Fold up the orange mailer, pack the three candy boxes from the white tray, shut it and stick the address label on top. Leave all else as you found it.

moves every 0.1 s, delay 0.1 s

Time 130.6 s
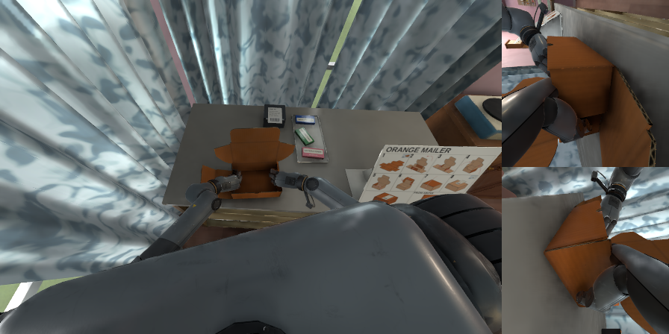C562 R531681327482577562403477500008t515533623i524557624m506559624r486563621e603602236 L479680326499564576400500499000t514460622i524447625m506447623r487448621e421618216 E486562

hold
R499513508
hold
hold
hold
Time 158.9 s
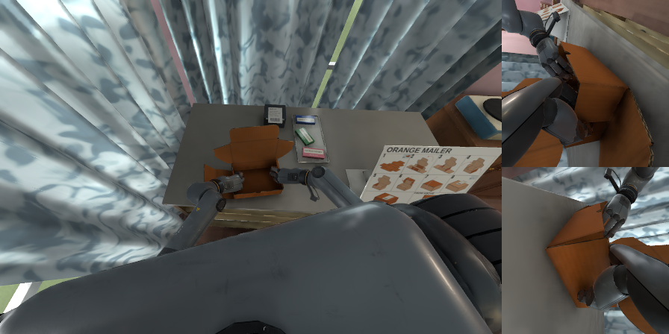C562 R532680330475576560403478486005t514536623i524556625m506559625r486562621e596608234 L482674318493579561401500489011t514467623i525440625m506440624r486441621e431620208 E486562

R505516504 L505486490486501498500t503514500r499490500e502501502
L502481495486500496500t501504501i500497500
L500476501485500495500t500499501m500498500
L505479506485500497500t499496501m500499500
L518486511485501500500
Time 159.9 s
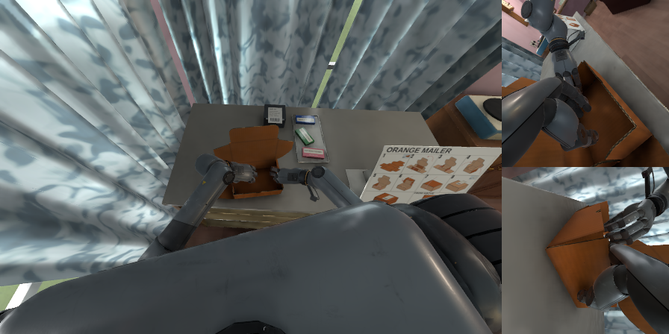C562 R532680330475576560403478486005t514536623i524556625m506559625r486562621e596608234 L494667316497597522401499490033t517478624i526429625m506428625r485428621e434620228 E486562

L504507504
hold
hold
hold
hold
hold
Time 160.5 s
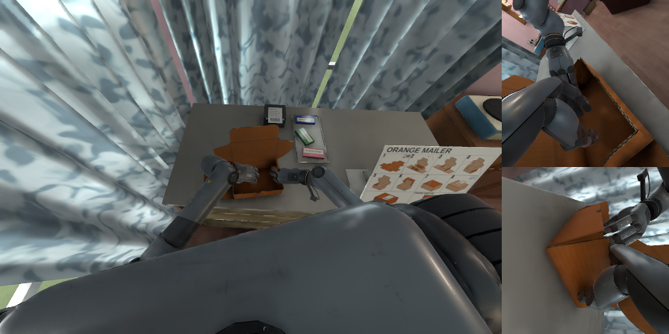C562 R532680330475576560403478486005t514536623i524556625m506559625r486562621e596608234 L495670317497598522401500489033t517478624i526429625m506428625r485428621e434620229 E486562

L501503504
L501503504499500500500
hold
hold
Rt505520492i499489495m500493497
Rt507532484i499481491m500489495r500496499
Rt508537480i498479489m500487494r500495498
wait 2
R505516504505500497500
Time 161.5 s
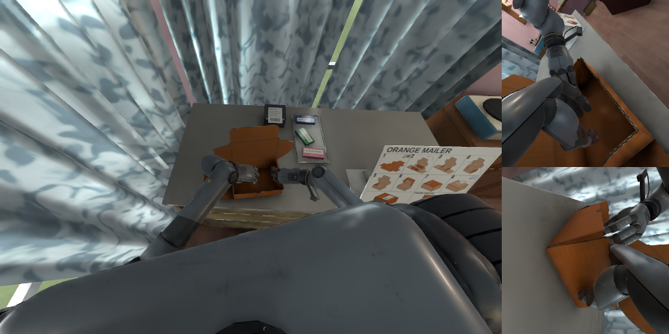C562 R532680330475576560403478487003t514538622i524556624m506558625r486562621e596608234 L495670317497598522401500489033t517478624i526429625m506428625r485428621e434620229 E486562

R504515504505500494500
R504515504506500492500
R505516504506500491500
R505516503505501491500
R505515503505501491500
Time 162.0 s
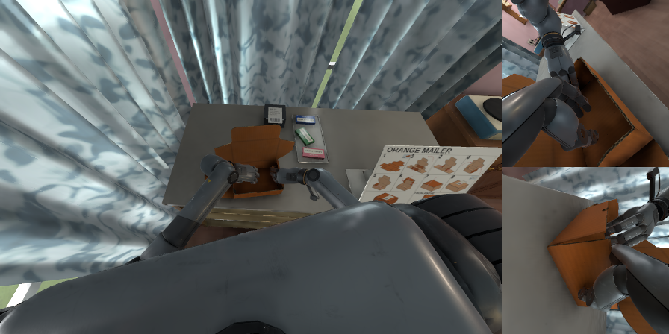C562 R532680330483577562402489486003t514538622i524557624m506558624r486560620e596608233 L495670317497598522401500489033t517478624i526429625m506428625r485428621e434620229 E486562

R505515503505500490500
R506516503504500490500
R506516504503501492500
R507516504502501494500
R508517504
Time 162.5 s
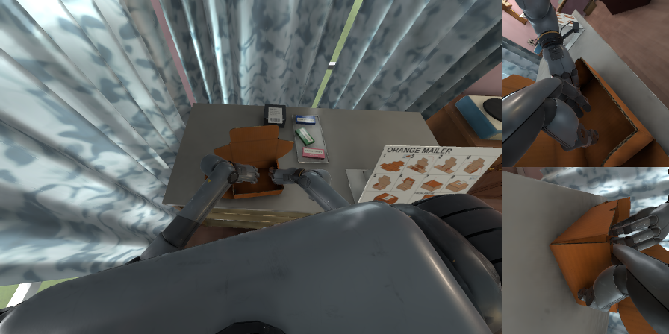C562 R532680330493576565401502486003t515538622i524557624m506557624r486558619e593609230 L495670317498598522401500489033t517478624i526429625m506428625r485428621e434620229 E486562

R508517504501500497500
hold
hold
Le494499502
Le483495508
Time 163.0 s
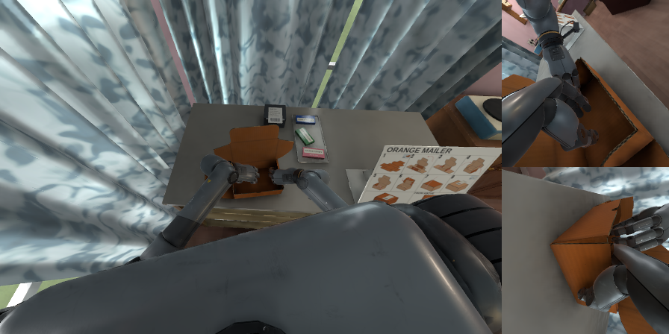C562 R532680330493575565401503486003t515538622i524557624m506557624r486558619e593610230 L495670317498598522401500489033t517478624i526429625m506428625r485428621e434620230 E486562

Le475492513
R508518504 Le476491513
hold
hold
hold
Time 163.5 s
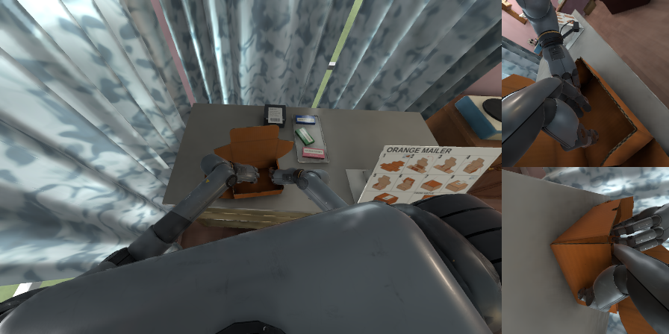C562 R532681330493575565401503486003t515538622i524557624m506557624r486558619e593610230 L495670317498598522401500489033t517478624i526429625m506428625r485428621e425617234 E486562

hold
L505496507499500499500t500496500i500503500m500503500r500503500
L510488512498499498500t500494500i499506500m500505500r500505500
L516480517498499498500m500505500
L521476520497498497500t500495500i499506500m500505500r500505500
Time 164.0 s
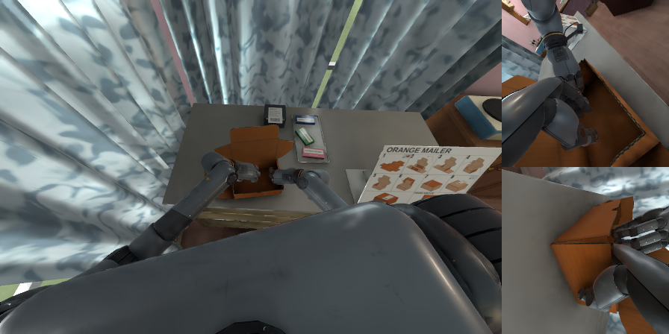C562 R532681331493575565401503486003t515538622i524557624m506557624r486558619e593610231 L497667319499598521401501489028t517475624i526431625m506431625r485431621e426617236 E486562

L525477522497499496500t500495500i499506500m500505500r500505500
L528484522496499495500t500495500i499506500m500505500r500505500e510493528
L532492521496500495500t500495500i499506500m500505500r500505500e506488534
L535498522496500495500t500495500i499506500m500505500r500505500e505484537
L535502522496500494500t500495500i499506500m500505500r500505500e507482537
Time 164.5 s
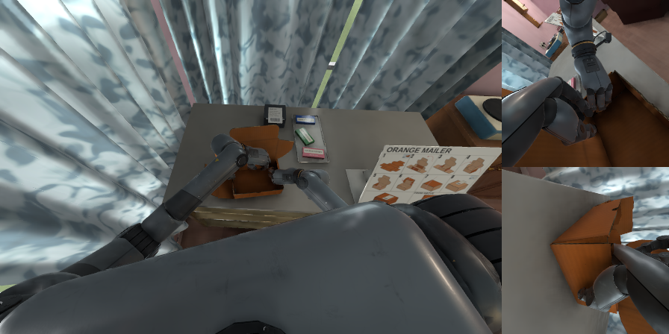C562 R532680330493575565401503486003t515538622i524557624m506557624r486558619e592610230 L512657329507599515401509487011t517467624i525441625m506439625r486439621e432612255 E486562

L533504521496500494500t500495500i499507500m500505500r500505500e514485530
L529507518497500495500t500494500m500505500r500505500e519490521
L523511515498500497500t500494500i500504499m500505500r500505500e520494513
L515513511499500498500t500496498i500504498m500501499r500505500
L508514508499500499500t502483494i499510496m500505498
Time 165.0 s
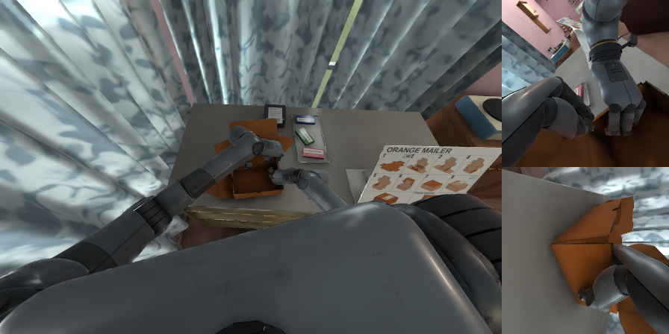C562 R532681330493575565401503486003t515538622i524557624m506557624r486558619e592610230 L527659337515598510402517487000t517460624i524448625m506446625r487446621e441607265 E486562

L504512505t502481492i499511495m500505497
L502509504t501488496i499508497m500504499
Lt501497499i500504498m500500501
Lt501499499i500502499
L501503504t501499499
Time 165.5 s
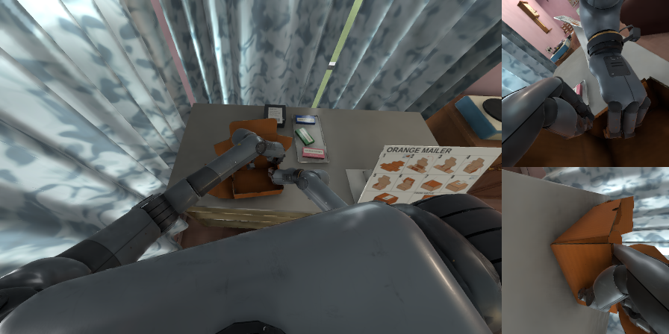C562 R532681330494575565401503486003t515538622i524557624m506557624r486558619e592610230 L528663337516598509402517487000t516457623i524448625m506448624r487449621e442606266 E486562

Lm500500499
hold
hold
Rt506530486i498480492m500490497r500499500
Rt505523490i499484494m500492497r500500501
R508517504t504517494i499488496m500494498r500501501
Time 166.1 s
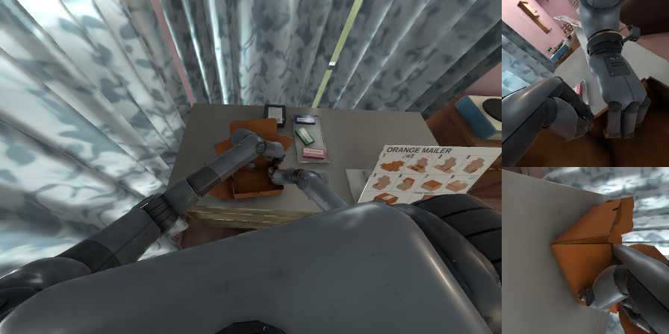C562 R532681330494575565401504486003t514538622i524558625m506558624r486558620e592610230 L528663337516598509402517487000t516458623i524448625m506448624r487449621e442606266 E486562

Rt504513496i499490497m500495499
Rt504511497i499491497m500496499
Rt504509497i499492497
Rt503508498i499492498m500496499
R508516503t503507498i499493498
R508516503t503506498m500497499r500501500
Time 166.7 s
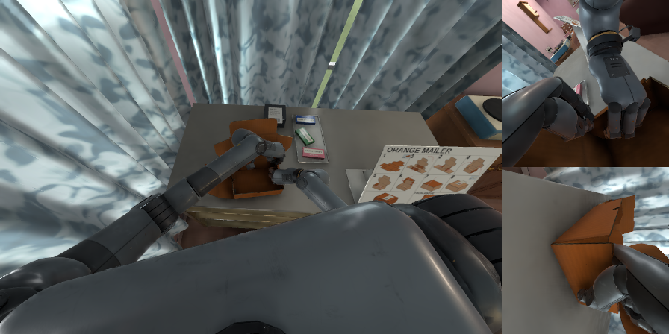C562 R532681330494576565401504486005t515537623i525559625m506558625r486559620e592610230 L528663337516598509402517487000t516458623i524448625m506448624r487449621e442606265 E486562

Ri499493498
Rt503505499
Ri499494498
R508515503503500499500r500501501
hold
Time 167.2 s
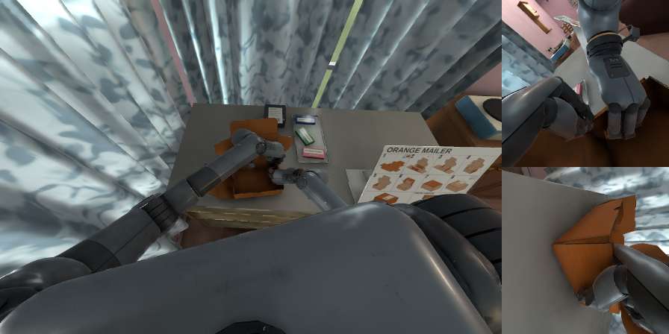C562 R532681330495577564401504487005t516537623i525559625m506559625r486560620e592610230 L528663337516598509402517487000t516458623i524448625m506448624r487449621e442606265 E486562

hold
Rr500499500 L501504504
R508516503 L502507504
L502507503
L501507503
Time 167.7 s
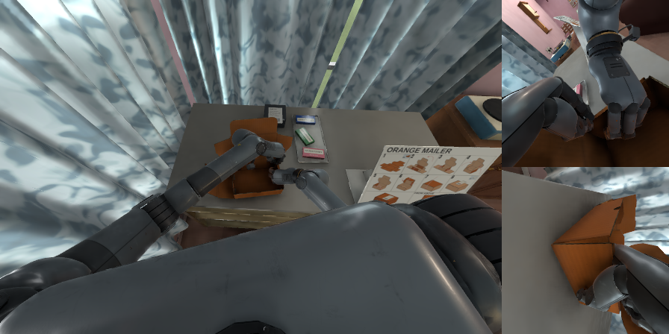C562 R533681330495577564401504487005t516537623i525559625m506559625r486560621e592610231 L529663337516598510402518487000t516458623i524448625m506448624r487449621e443607265 E486562

L501506504499500500500
hold
hold
hold
R508515503t501502499i500497499m500498499 L497498499500500502500t500501500i500499500m500497501r500496501
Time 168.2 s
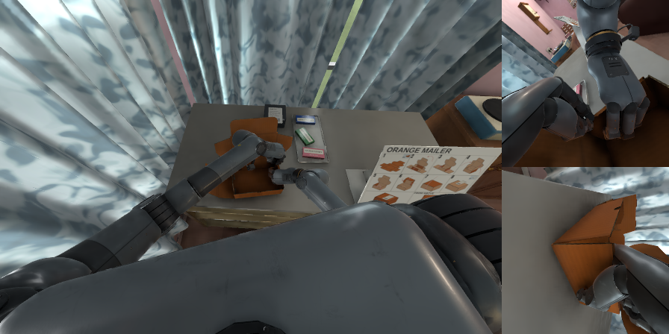C562 R533681331495577564401504487005t516537623i525559625m506559625r486560621e592610231 L529664337517598510403518487000t516459623i524448625m506448624r487449621e443607266 E486562

R507513503t500499500i500499500m500499500 L492491493501499503500t500514501i501485502m500485502r499489502
R507511503i500501500m500501500r500501500 L484484488502498502500t500529501i503471502m500475502r497472501e471505488
R505507502t500499500i500502500m500502500r500502500 L474482485501497501500t500532500i503471500m500473500r497469500
R505505502t500498500i500502500m500503500r500503500 L466484485499496500500i502479498
R504503502t500497500i500502500m500503500r500504500 L461488487497495499500t500511499m500489499
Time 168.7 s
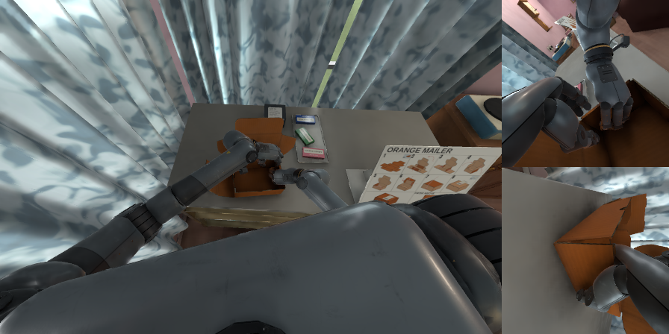C562 R533681330495577564401505487009t516536623i525562625m506561625r486561621e592610229 L519656330513598513403515484048t516486624i526421626m506422625r485421622e431608259 E486562

R503499500500500500500t500491500i501508499m500509499r499508500 L460490487496495499500r500497499
R502493498497500500500i501508499m500507500r499506500 L461490487496495499500i500499500
R501484495493500501500t501493501i501506499m500504500 L468492489497496499500
R500477493490500502500i500501500 L477494492498497499500
R500475492488500502500i500498500 L488497496
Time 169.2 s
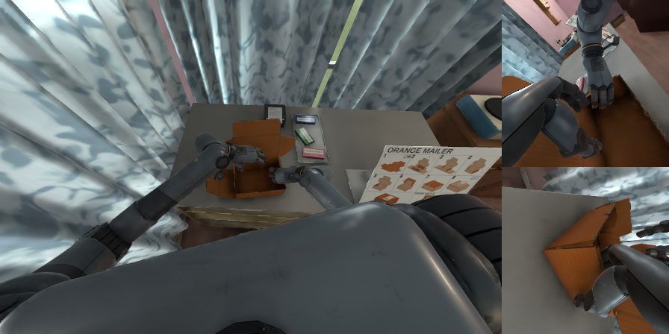C562 R534675327494583556401502486026t516526624i526570624m506568625r485569621e594608229 L498650323515598509405517474061t516492623i527414625m506415625r484415621e414609245 E486562

R500476493487500501500e506497506 L496500499
R500477493487500501500e505498507
R499477493488500502500
R499481494490500502500
R500486496492500501500
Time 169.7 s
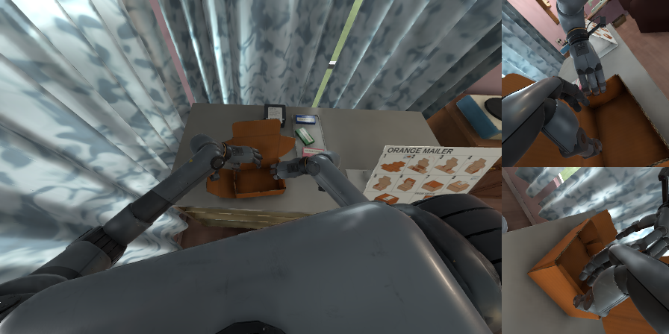C562 R533663322492593536401497486026t517526624i525568625m506568625r485569621e598606232 L497650322515599509405516474061t516492623i527415625m506415625r484415621e413608244 E486562

R500493497 L500500500
hold
hold
hold
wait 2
L500500498
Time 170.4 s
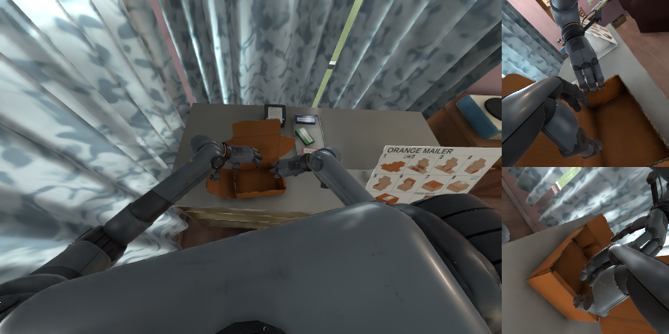C562 R533662321492594533401496486026t517526624i525568625m506568625r485569621e599606233 L497650322515599509405516474061t516492623i527415625m506415625r484415621e413608244 E486562

L499499497
R500500499
hold
hold
hold
Le506504496
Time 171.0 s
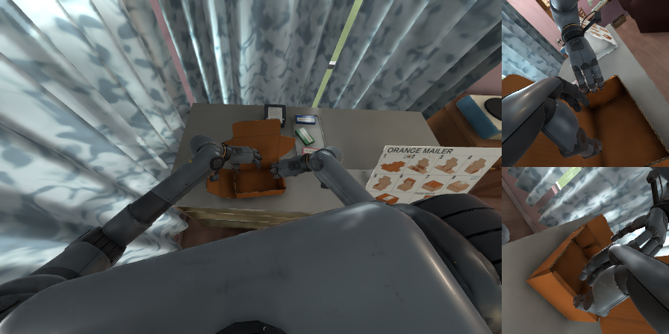C562 R533662321492594533401496486026t517526624i525568625m506568625r485569621e599606233 L497650322515599509405516474061t516492623i527415625m506415625r484415621e412608244 E486562

L501500500e518513488
Le528519483
Le533519482
R500500500 Le536517482
L501499500e538514484
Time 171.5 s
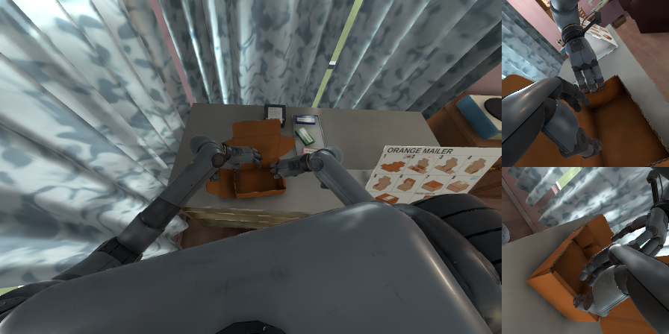C562 R533662321492594533401496486026t517526624i525568625m506568625r485569621e598606233 L497650322515599509405517474061t516492623i527415625m506415625r484415621e427617236 E486562

Le532510488
L500500500
hold
hold
hold
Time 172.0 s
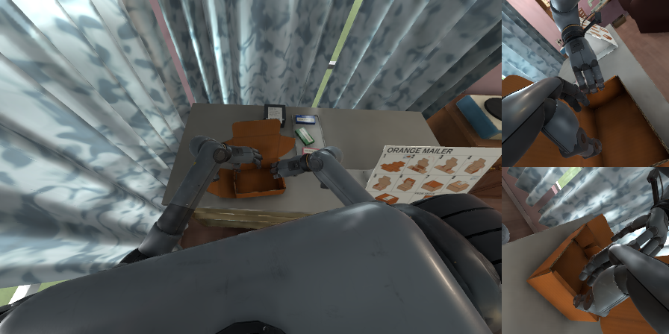C562 R533662321492594533401496486026t517526624i525568625m506568625r485569621e598606233 L497650322515599509405516474061t516492623i527415625m506415625r484415621e435619233 E486562

Rt500506500i500496500m500495500r500495500
hold
Rt500506500i500496500m500495500r500495500
Rt500506500i500495500m500495500r500495500
Rt500505500m500495500r500495500
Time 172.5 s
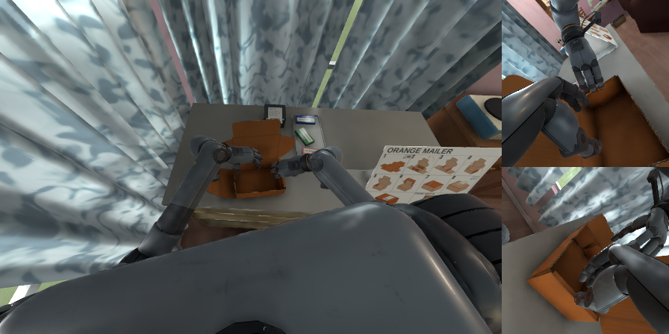C562 R533662321492594533401496486015t517532624i525564625m506563625r486564621e598606233 L497650322514599509405516474061t516492623i527415625m506415625r484415621e435619233 E486562

Rt500506500i500495500m500495500r500495500
Rt500506500i500495500m500495500r500495500
Rt500506500i500495500m500495500r500495500
Rt500505500i500495500m500495500r500495500
Ri500495500m500495500r500495500
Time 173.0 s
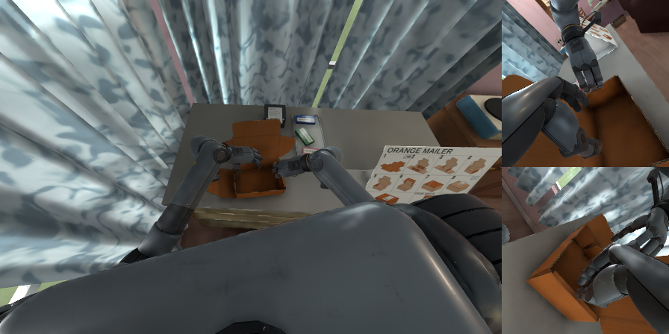C562 R533662321492594533401496486000t517540624i524557625m506555625r487556621e598606233 L497650322514599509405516474061t516492623i527415625m506415625r484415621e435619233 E486562

R497500500t500502499m500499500r500496500 L494499499500499499500
R491500499501500499500t501511496i500494498m500497498 L484498498500497499500e484498493
R483501499502501498500t502517493i499491496m500495497 L471498495501495499500e475497487
R476503498502501498500t504528487i499485493m500491496 L458496493501493499500
R476507498502501498500t503519491i499489495m500494497 L450496492501492498500
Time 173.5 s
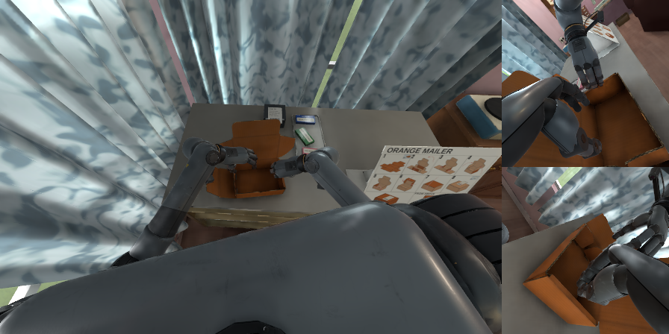C562 R528662321494594534401498487000t516544623i524553624m506552624r487552621e595608233 L488649320515598510407517469061t516492623i527415625m506415625r484415621e426619227 E486562

R482512498502501499500t502510496i500494498m500497499 L449495492501492498500
R489518499502501500500t501501499i500499499m500499500 L449496493500492499500
R496524499t501500499i500499500m500500501e491505498 L450496493500492499500e487496476
R499527500t500501499i500499500m500500499e492505500 L454499492501490498500
R500528500i500499500m500500499e493504502 L461504492503487496500
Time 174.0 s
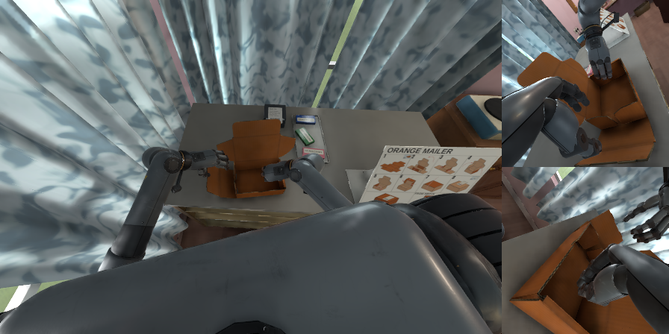C562 R521671320495593537401499488000t516543623i524554625m506552625r487552621e590611233 L461647316516598514413521455061t516492623i527415625m506415625r484415621e419616213 E486562

R500526499 L466508492504485495500
R500520499 L470511491504484495500
R500512500m500499500 L472512492504484495500
R500505500 L473513492504484495500
L477519493505486495500
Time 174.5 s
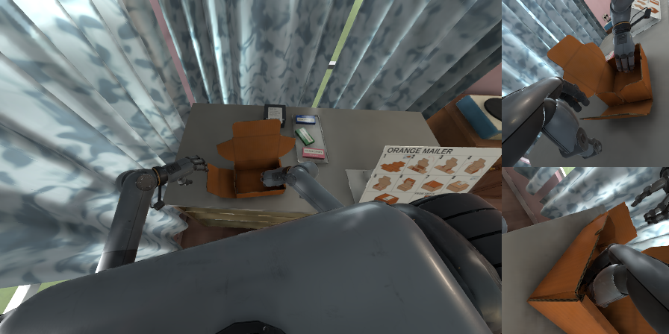C562 R521682320495593537401500488000t516543623i524554625m506552624r487552621e589612234 L444651311519594526432532435061t516492623i527415625m506415625r484415621e424615196 E486562

L485529495506490494500e515501486
L492534497505495495500e512502494
Ri500498499 L498531499504498496500
L501521501503500498500
hold
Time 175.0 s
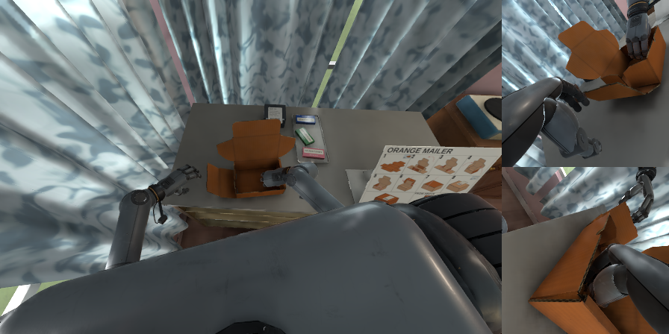C562 R521682320495593537401500488000t516543623i524554625m506552624r487552621e589612234 L438666310524590537444544430061t516492623i527415625m506415625r484415621e429616193 E486562

Rt500503500 L501502500
L501500499500500500500
hold
L500499500
hold
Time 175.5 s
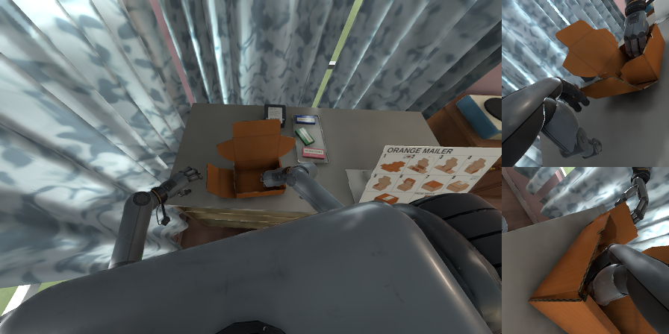C562 R521682320495593537401500488000t516543623i524554625m506552624r487552621e589612234 L439667310524589538443545431061t516492623i527415625m506415625r484415621e429616193 E486562

hold
L500499500
hold
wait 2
R500503500
R500508500
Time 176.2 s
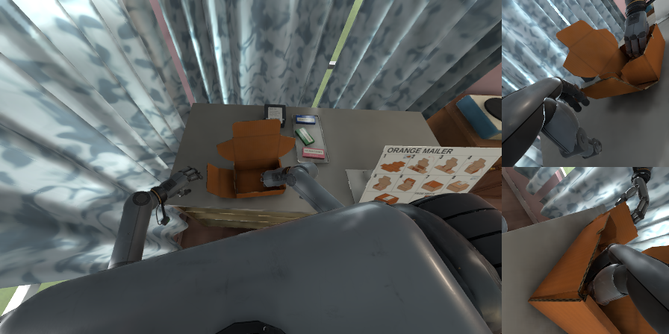C562 R521682320495593537401500488000t516543623i524554625m506552624r487552621e589612234 L439667310524589538443545431061t516492623i527415625m506415625r484415621e429616193 E486562

R500510500
R502512500 L500500501
hold
hold
R504512500i500502501
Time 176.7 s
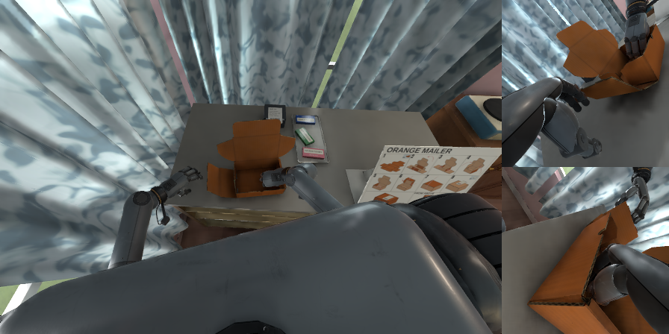C562 R521683321494593537401499488000t515542624i524551623m506552624r487552621e589613236 L439667310524589538443545431061t516492623i527415625m506415625r484415621e429616194 E486562

hold
Rt501503498
Rt500503498
Ri500503501
Rt500503499
R504512500
L503502502500501499500
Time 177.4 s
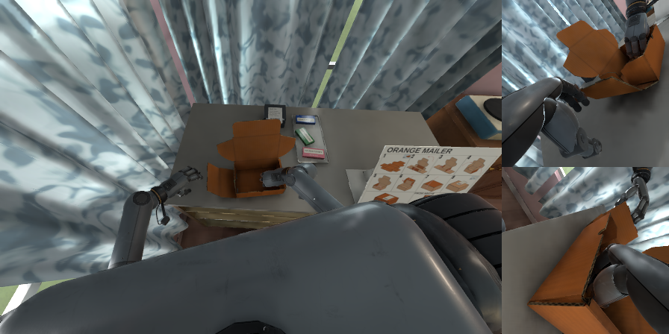C562 R521683321494593537401498488000t515541623i524551623m506552624r487552621e589613236 L439667310524589538443545431061t516492623i527415625m506415625r484415621e429616194 E486562

L508504503502502498500
L515507505503504497500
Rt500503499 L521511506504507496500
Ri500504502 L525512507505508495500
Rt500502499 L525511507506508494500
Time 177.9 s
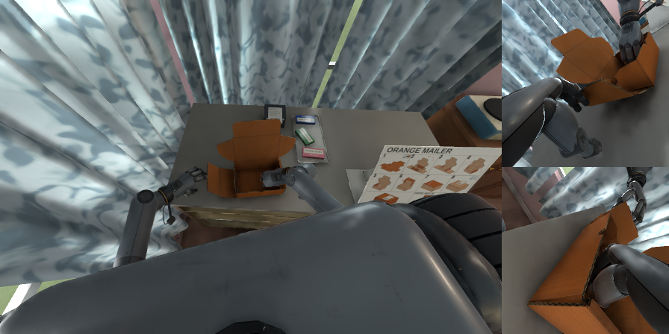C562 R521683321494593537401498488000t515541623i524551623m506552624r487552621e589613236 L447671312533585541441553439061t516492623i527415625m506415625r484415621e430617198 E486562

L524505508505510494500
L523497509504514495500
L522492509503516496500
L519492509502516496500
L518493509502517496500
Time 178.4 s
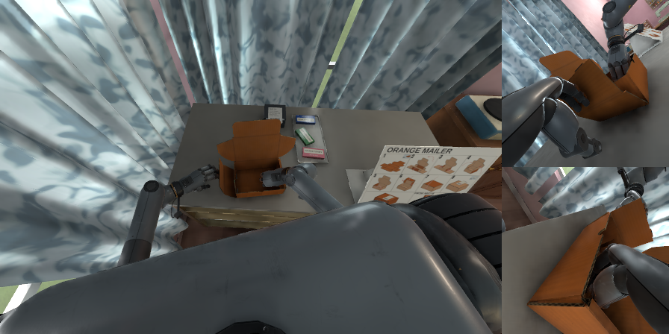C562 R521683321494593537401498488000t515541623i524551623m506552624r487552621e589613236 L460669316551578537433563460061t516492623i527415625m506415625r484415621e427619210 E486562

L517495510501517496500
L516497510501517497500
L515498509501517497500
L517497509501516497500
L521495509500513497500
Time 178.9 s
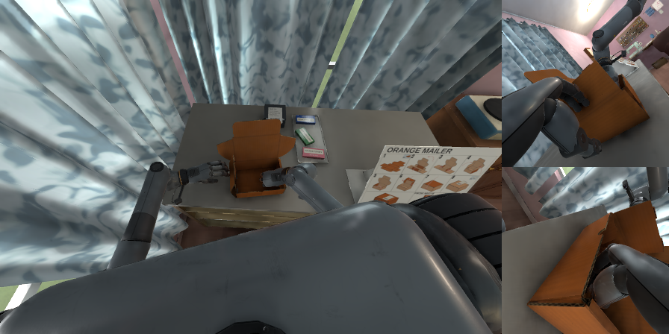C562 R521683321494593537401498488000t515541623i524551623m506552624r487552621e589613236 L469667320565573521429568484061t516492623i527415625m506415625r484415621e425618228 E486562

Rt500502499 L525495508500510497500
Ri500505502 L527497507500507498500
L525500506500504499500
L520502505
L513504503
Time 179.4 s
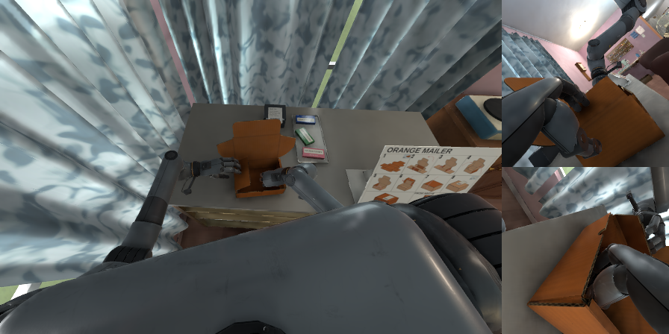C562 R521683321494593537401498488000t515541623i524551623m506552624r487552621e589613236 L481665322570570514430571492061t516492623i527415625m506415625r484415621e429618237 E486562

hold
hold
hold
L505504500499499507500t501493501i500504500m500505500r500505500
L509506498499499514500
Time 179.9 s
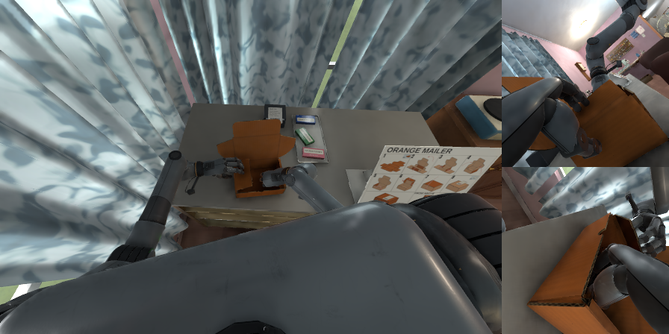C562 R521683321494593537401498488000t515541623i524551623m506552624r487552621e589613236 L483666322567573514427568491060t516491623i527415625m506415625r484416621e429618236 E486562

L509507498500499517500i500504500r500505500
L506508500500499517500t500496500i500499500m500499500r500505500
L503508501499499517500t500497500m500498500r500505500
L502508502499499518500t500497500r500505500
L502508502500499518500t500497500r500505500
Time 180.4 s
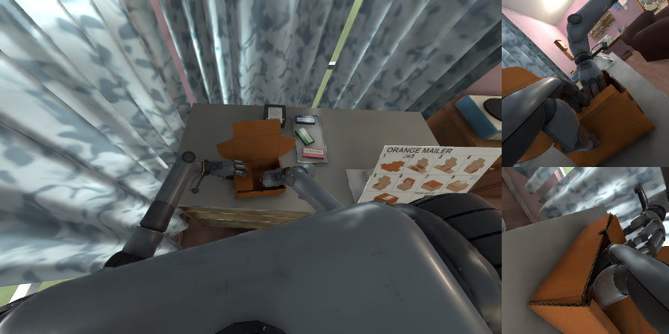C562 R521683321494593537401498488000t515541622i524551623m506552624r487552621e589613236 L485670321541590514410542489051t517484624i527416625m506417624r485424621e427618232 E486562

L502508502500499517500t500496500r500505500
L502509502500499517500t500496500r500499500
L501510502500500517500t500496500r500498500
L501510502500500517500t500496500
L500510501500500517500t500496500
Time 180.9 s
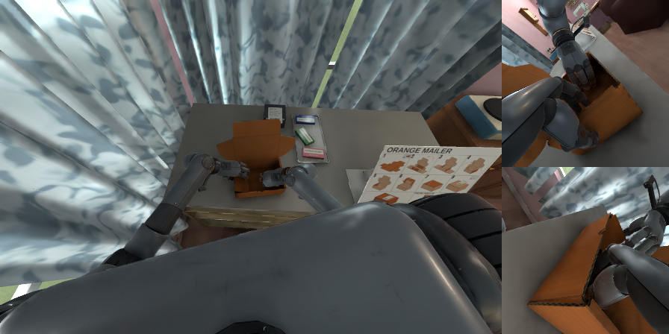C562 R521683321494593537401498488000t515541622i524551623m506552624r487552621e588613236 L484675322511598514401512488046t517479624i527416625m506417624r485424621e426617234 E486562

L500509501500500514500t500496500
L499509501500500511500t500496500
L498508501501500509500t500496500
L498508501501500508500t500496500
L499507501501500507500t500496500
